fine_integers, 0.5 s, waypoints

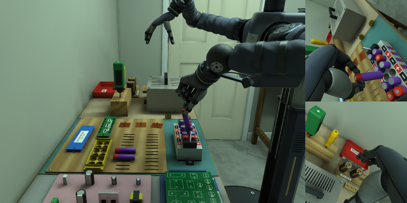R 484 -156 287, 0 0 -100, 100 0 0, 96, tips 15 -12 123, 21 106 124, 4 106 125, -13 107 122, -28 104 102. L 384 306 135, 41 0 -91, -5 100 -2, 5, tips 15 -33 125, 15 -62 126, 7 -44 68, -10 -41 61, -21 -40 55. Base. Camera 443 1026 430, 6 -93 -35, -100 -6 1
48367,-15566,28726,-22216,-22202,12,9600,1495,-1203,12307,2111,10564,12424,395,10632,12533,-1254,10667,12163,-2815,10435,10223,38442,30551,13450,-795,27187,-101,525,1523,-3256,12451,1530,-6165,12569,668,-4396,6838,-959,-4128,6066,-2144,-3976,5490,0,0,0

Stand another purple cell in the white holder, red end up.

48461,-15562,28686,-22221,-22206,11,9600,1492,-1201,12307,2112,10562,12425,393,10631,12533,-1256,10666,12164,-2816,10434,10224,37651,30478,13388,-830,26866,-191,0,1551,-3763,12366,1588,-5640,12435,665,-4386,6808,-979,-4073,6054,-2093,-3983,5528,-5,0,1
